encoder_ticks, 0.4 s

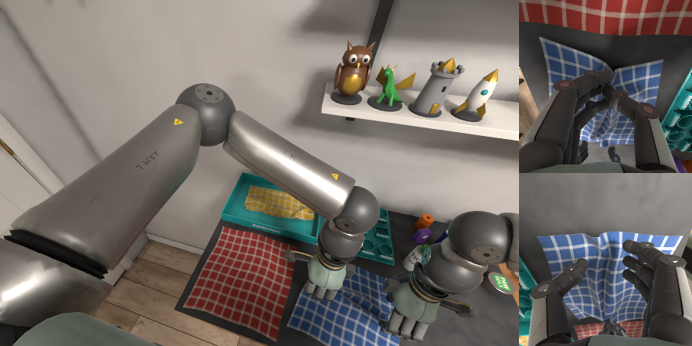R joints 102 48 -122 130 -67 -6 -13, 379 -227 47, -3 0 -100, -100 0 3, 47, tips 0 -33 145, 23 31 146, 0 31 147, -23 31 146. L joints 97 1 -110 107 -68 2 15, 384 -52 51, -2 0 -100, 100 0 -2, 0, tips 0 4 142, 23 0 143, 0 -11 147, -23 0 144. Torso joints 789. Base. Camera 134 24 650, 69 22 -69, 31 -95 0
3210,2598,663,3522,1280,1975,1903,47,0,-33,145,23,31,146,0,31,147,-23,31,146,3151,2058,792,3261,1270,2067,2213,0,0,4,142,23,0,143,0,-11,147,-23,0,144,789,0,0,2048

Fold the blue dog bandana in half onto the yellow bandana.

3210,2598,663,3522,1280,1974,1903,47,0,-33,145,23,32,146,0,32,147,-23,31,146,3168,2062,810,3272,1257,2085,2221,0,0,-5,137,23,0,143,0,0,143,-23,0,143,789,0,0,2048
